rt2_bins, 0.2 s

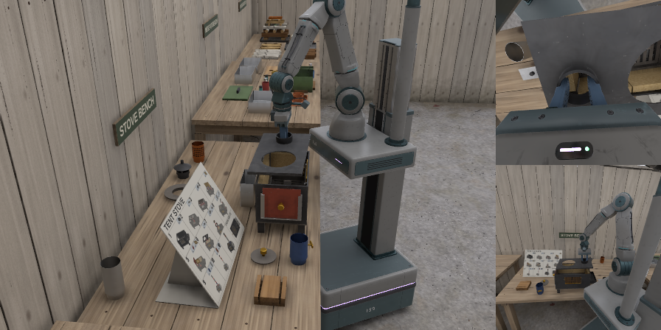R 375 61 932, -8 -3 -100, 55 83 -7, 30. Base. Camera 1087 1587 1625, -31 -85 -43, -94 35 -2

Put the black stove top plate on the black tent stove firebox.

0 130 138 121 128 128 141 143 128 128 128
